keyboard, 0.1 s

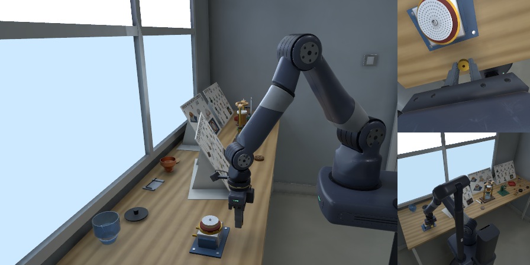R 107 564 806, 1 100 0, 28 -1 96, 25. Base. Camera 1420, -1 31 95, 100 4 0

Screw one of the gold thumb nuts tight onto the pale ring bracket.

> r5 x25
